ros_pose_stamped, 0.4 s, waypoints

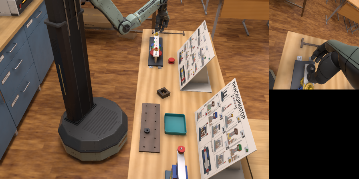R 308 515 85, -2 -37 -93, 6 93 -37, 50, tips 17 20 149, 31 88 150, 8 88 150, -13 49 79. Base. Camera 984 -1142 1053, -35 66 -66, 88 48 2
pose: {position: {x: 0.3079, y: 0.5154, z: 0.0852}, orientation: {x: -0.033, y: -0.981, z: 0.190, w: 0.005}}
gripper: {position: 0.0495}
thumb: {thumb_x: 0.0171, thumb_y: 0.0196, thumb_z: 0.1486}
index: {index_x: 0.0307, index_y: 0.0882, index_z: 0.1498}
middle: {middle_x: 0.0079, middle_y: 0.0883, middle_z: 0.1495}
ring: {ring_x: -0.0134, ring_y: 0.0487, ring_z: 0.0794}
base: {forward: 0.0000, left: 0.0000, turn_left: 0.000}

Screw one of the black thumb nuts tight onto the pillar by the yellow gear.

pose: {position: {x: 0.2999, y: 0.5012, z: 0.0893}, orientation: {x: -0.033, y: -0.989, z: 0.143, w: 0.005}}
gripper: {position: 0.0440}
thumb: {thumb_x: 0.0221, thumb_y: 0.0246, thumb_z: 0.1486}
middle: {middle_x: 0.0079, middle_y: 0.0881, middle_z: 0.1495}
ring: {ring_x: -0.0134, ring_y: 0.0487, ring_z: 0.0788}
base: {forward: -0.0001, left: 0.0000, turn_left: 0.000}
